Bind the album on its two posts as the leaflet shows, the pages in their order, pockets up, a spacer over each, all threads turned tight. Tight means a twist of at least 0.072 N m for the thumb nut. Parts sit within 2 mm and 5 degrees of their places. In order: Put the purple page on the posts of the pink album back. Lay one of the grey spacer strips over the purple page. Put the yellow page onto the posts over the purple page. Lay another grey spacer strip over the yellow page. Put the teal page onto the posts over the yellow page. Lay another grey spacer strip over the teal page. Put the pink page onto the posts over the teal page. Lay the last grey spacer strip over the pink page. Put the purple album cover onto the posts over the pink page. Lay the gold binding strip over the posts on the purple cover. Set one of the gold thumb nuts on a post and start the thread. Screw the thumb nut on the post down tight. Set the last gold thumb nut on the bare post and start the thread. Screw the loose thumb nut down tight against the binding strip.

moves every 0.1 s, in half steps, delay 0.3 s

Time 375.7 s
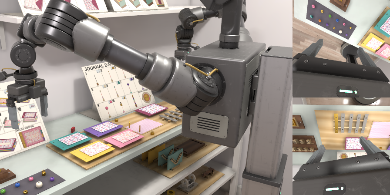C519 R552608661500600500453500412110e610520652 L411604485500600500547500588110e453523440

hold
B502500495
B507500481
R501500502 L499500502 B513500463
L498500509 B519499448
R502504506 B522499440
R503504503 L500500506 B523499437
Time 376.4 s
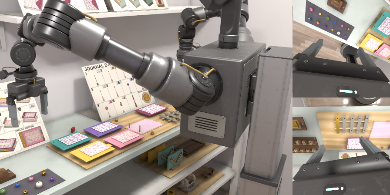C519 R558607663500600500448500415110e616519651 L408604495500600500552500586110e447523449

B521499443
B516499454
B510500470
R499496496 L502500493
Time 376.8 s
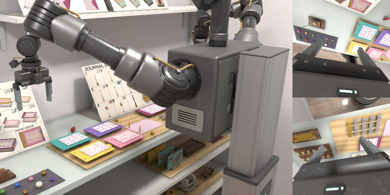C519 R579608671500600500433500425110e634520648 L401604533500600500566500575110e431523480

R497496497 L500500492
hold
hold
hold
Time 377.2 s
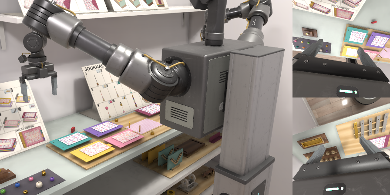C519 R585608672500600500430500429110e639520646 L400604543500600500570500571110e428523489

hold
hold
hold
hold
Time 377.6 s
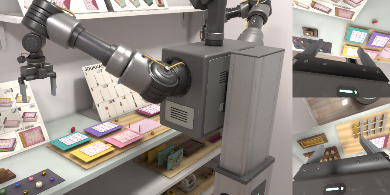C519 R585608672500600500430500429110e638520646 L400604543500600500570500571110e428523488

hold
hold
hold
R502500501
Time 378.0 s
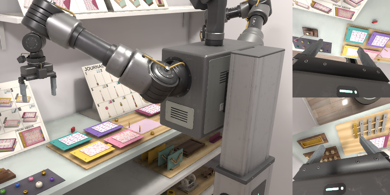C519 R585608672500600500430500429110e638520646 L400604543500600500570500571110e428523488

R507500502499500504500
R509502503500500506500
R512504505498502509500
R514506506498502509500e533516492
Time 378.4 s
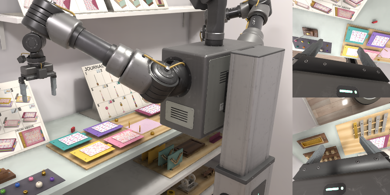C519 R586608672498600500430498429110e640520646 L400604543500600500570500571110e428523488

R516508506497500511500e539522490
R516510506496500516500e545532491
R514514504497500518500e550542491
R511520503497498520500e550550491
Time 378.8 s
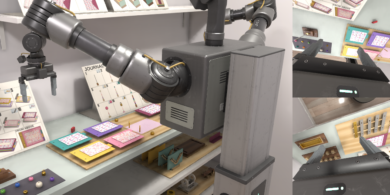C519 R589609673492600498430493429110e647525645 L400604543500600500570500571110e428524488

R507526502496496522500
R498530501495494525500
R489532497495492526500
R475538493496488528500e530584502
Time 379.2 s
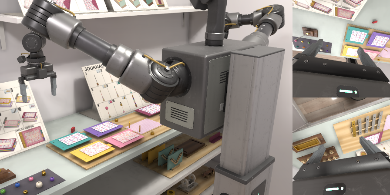C519 R591614674475597495433479429110e658536643 L400604543500600500570500571110e428524488

R462540491496486528500e520582504
R448540486497482530500e511594509
R430536483497478532500e496606516
R412532478498474534500e479604521
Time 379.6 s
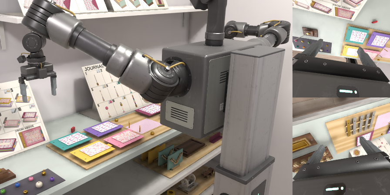C519 R586621673459590489444465425110e665553643 L400604543500600500570500571110e428523488

R398528474500472534500e464596525
R381518467504466534500e443592534
R369512454506460534500e427584536
R363506441510452534500e410574540
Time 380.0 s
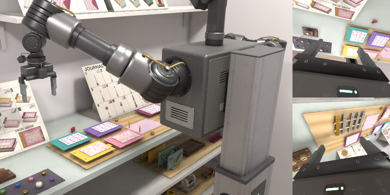C519 R565629667439576477473453416110e661575648 L401604543500600500570500571110e428524488

R358500423514444533500e392562543
R361496406520438532500e379544542
R364488393526432530500e364528541
R374482387529430529500e356510535
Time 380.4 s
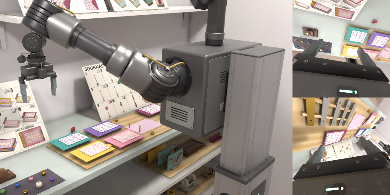C519 R540630656434564460511456411110e641591656 L400604543500600500570500571110e428523488

R386478384531428528500e352488528
R401474384535428527500e351468519
R418474387539428526500e353452511
R432478393540428523500e360436500
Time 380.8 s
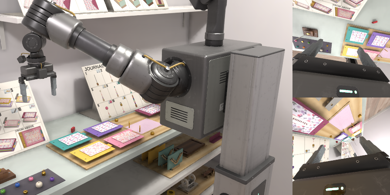C519 R513627632447561441563482424110e611594664 L400604543500600500570500571110e428523488

R447484405542430521500e370420491
R458486416543434518500e377416480
R471492429544436516500e385414472
R479496444543438512500e397404462
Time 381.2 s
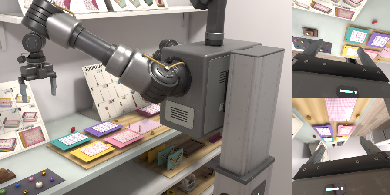C519 R496622607470573439595516473110e580581664 L400604543500600500570500571110e428523488

R485498458543442510500e409404454
R489498472542446508500e423408452
R494500485541452504500e431410445
R496500495539456503500e442420444
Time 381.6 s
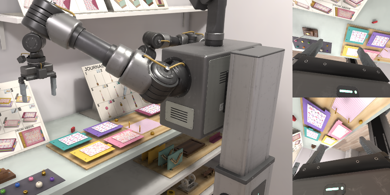C519 R492621597485587452595525517110e558562656 L400604543500600500570500571110e428523488

R497498503536460502500e452426445
R498498509533466499500
R499496511529472498500e466444450
R500494513525476499500e477452459
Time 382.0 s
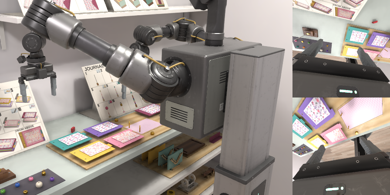C519 R491621595495597476582518554110e546545645 L400604543500600500570500571110e428523488

R500494513521480500500e483460463
R499494511516484499500e485470469
R498496509512490498500e489480478
R500498506508494500500e494488487
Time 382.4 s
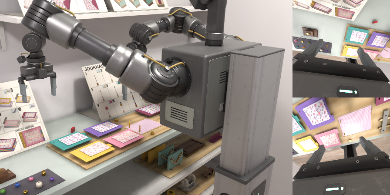C519 R491620598499600495570504572110e540534636 L400604543500600500570500571110e428524488

R501500504
hold
hold
hold
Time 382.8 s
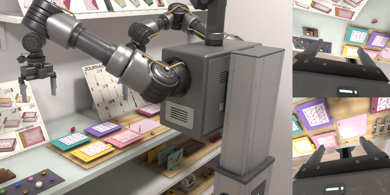C519 R491620599500600500566500575110e539531632 L400604543500600500570500571110e428523488

R501512496499500498460 L509504508500518500474
R500530494499500498460 L520512519500538500500
R500554494500500500460 L538522535500546500500
R501572496500500500460 L552528547500546500500
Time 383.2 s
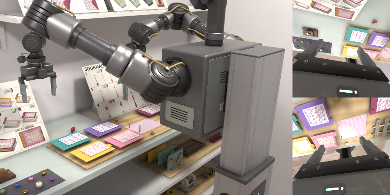C519 R491621599500600500567500575110e538532632 L401604543500600500574500568110e428523489

R501582496500500500460 L563534558500546500500
R501580496500500500460 L566536562500546500500e509504550
R501568496500502500460 L569538563500546500500e511504557
R499550498499502502460 L569538563500546500500e511508559
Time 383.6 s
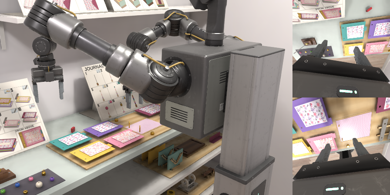C519 R491637597501600500567499575070e534542633 L413611554500600500594500535084e428525495

R500528500 L568538561502546499500e512512561
R502510499500500500461 L568540561502546499500
L566542562500544500500
R500498500 L564546560500546500500
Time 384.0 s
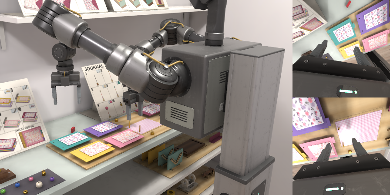C519 R491646597500600500567500574044e532550633 L427620568500600500600500502084e431526508

L561552557502546499500
L558558554502546499500e524532568
L552568547500546500500
L543574539500546500500e515556556
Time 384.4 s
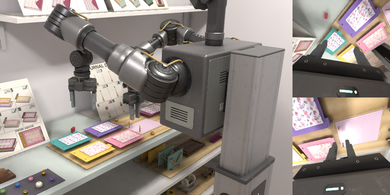C519 R491646597501600500567500574027e532550633 L440630580500600500595500468084e435532523

L528564525502544499500e505554536
L514548512502542499500
L503526503500526500500
L502510499500510500500
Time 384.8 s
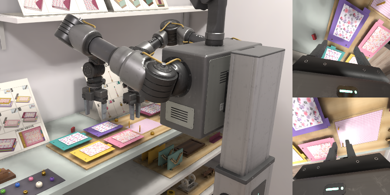C519 R491646597500600500567500574027e532550633 L448643587500600500582500442084e438541534

hold
L500498500
R502500501 L500502500
R511500507 L500526500
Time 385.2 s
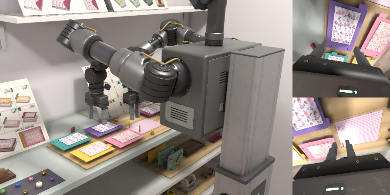C519 R491646597500600500567500574027e532550633 L448647588500600500574500432084e439544536

R522500518 L502550499e495544510
R540500536 L502552501e489552503
R557500552 L501536502e492540502
R571500562 L500522500
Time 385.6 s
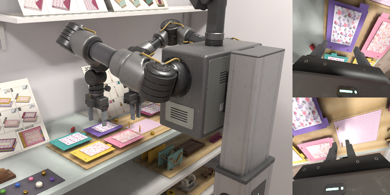C519 R494646599500600500567500574027e534550635 L449653588500600500574500433084e438548537

R581498568e578486560 L502512499501500502484
R583498569
R584498571
R582500572
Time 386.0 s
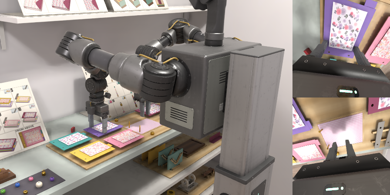C519 R507646611500600500567500574027e547548647 L448657588500600500574500433080e437554537

R582500572
R581500570
R584500571e604498534
R584498571e606494525
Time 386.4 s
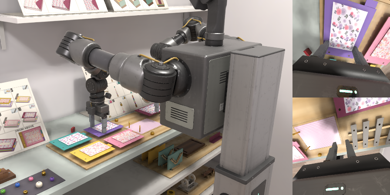C519 R527646628500600500567500574027e568548658 L449657588500600500574500433074e437554537

R581498570
R579500568
R573500564
R559500551
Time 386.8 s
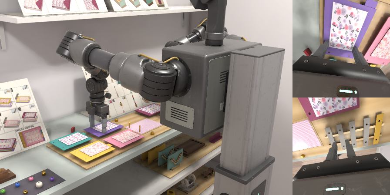C519 R544646643500600500567500574027e590548665 L449657588500600500574500433074e437554537

R539500534
R520500517
R506498507
hold
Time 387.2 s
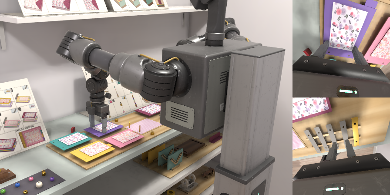C519 R555646653500600500567500574027e607550666 L449657588500600500574500433074e437554537

hold
R499534502 L500488500
R499564504 L502472501
R501562504e494548508 L517454507
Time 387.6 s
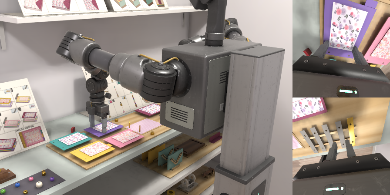C519 R556646653500600500567500574027e609550666 L449657588500600500574500433074e437554537

R501540502e502536506 L538442514
R502522499 L565452520
R502512499501500502487 L586470529
L593488533
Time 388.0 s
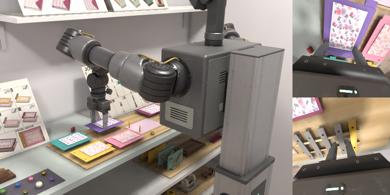C519 R555657654501600499567500574027e607558667 L454647590499600500574501433074e439548538

L596498536
L596502534e555504552
L596500534e562504553
L596498534e562502548
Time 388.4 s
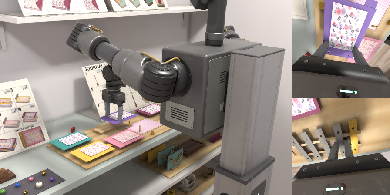C519 R556658654500600500567500574019e607560667 L471645596499600500574500433074e448547547

L591500533e561506544
L574500526
L553500517
L526500509
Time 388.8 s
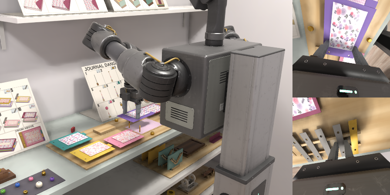C519 R556658654500600500567500574019e607560667 L493645604499600500574500433074e461547558

L507500502
hold
hold
hold
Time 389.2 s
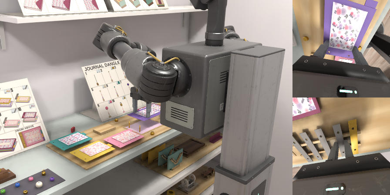C519 R556658654500600500567500574019e607560667 L498645606500600500574500433074e466548561

hold
L491508492
L485518484
L485520486
L491518492
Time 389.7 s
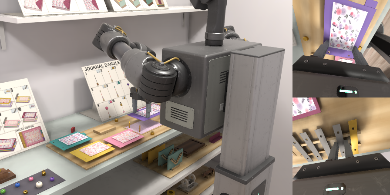C519 R556658654500600500567500574019e607560667 L498646605499600500574500433074e465549561

L498518499
L500518500
L502516499
L500516500
